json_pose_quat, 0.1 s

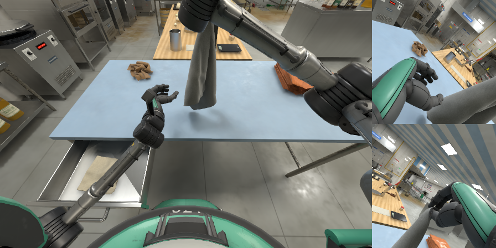R 580 -76 1272, 78 -24 -58, 55 -21 81, 0, tips 16 44 122, 21 58 125, 4 55 124, -13 53 122, -28 55 109. L 506 59 1029, 77 -61 -20, -62 -78 0, 34, tips 15 -22 124, 21 -71 125, 4 -72 125, -13 -72 122, -27 -74 109. Base. Head 0 48. Camera 113 0 1333, 61 0 -80, 0 -100 0
{"right": {"position": [0.580, -0.076, 1.272], "rotation": [0.361, 0.726, 0.515, 0.279], "gripper": 0.000, "thumb": [0.016, 0.044, 0.122], "index": [0.021, 0.058, 0.125], "middle": [0.004, 0.055, 0.124], "ring": [-0.013, 0.053, 0.122], "little": [-0.028, 0.055, 0.109]}, "left": {"position": [0.506, 0.059, 1.029], "rotation": [0.210, 0.730, -0.253, 0.599], "gripper": 0.034, "thumb": [0.015, -0.022, 0.124], "index": [0.021, -0.071, 0.125], "middle": [0.004, -0.072, 0.125], "ring": [-0.013, -0.072, 0.122], "little": [-0.027, -0.074, 0.109]}, "base": [0.000, 0.000, 0.000], "head": [0.000, 0.838]}

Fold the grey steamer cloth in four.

{"right": {"position": [0.579, -0.081, 1.271], "rotation": [0.394, 0.747, 0.468, 0.261], "thumb": [0.017, 0.053, 0.119], "index": [0.020, 0.050, 0.122], "middle": [0.005, 0.053, 0.123], "little": [-0.027, 0.055, 0.109]}, "left": {"thumb": [0.015, -0.023, 0.124]}}
